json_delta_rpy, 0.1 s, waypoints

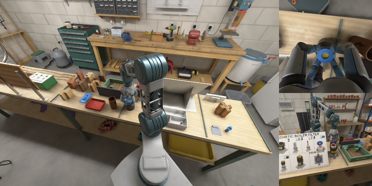R 501 -122 92, 0 0 -100, 100 3 0, 48, tips 0 -34 157, 33 0 157, 0 33 158, -34 0 157. Base. Camera 7 117 712, 59 -40 -71, -56 -83 0

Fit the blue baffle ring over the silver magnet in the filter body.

{"arm": {"position": {"x": 0.0, "y": 0.0, "z": 20.0}, "grip": 0.20, "thumb": {"thumb_x": 0.0, "thumb_y": 7.4, "thumb_z": -2.9}, "index": {"index_x": -11.4, "index_y": 0.0, "index_z": -4.6}, "middle": {"middle_x": 0.0, "middle_y": -12.3, "middle_z": -4.9}, "ring": {"ring_x": 11.4, "ring_y": 0.0, "ring_z": -4.6}}}
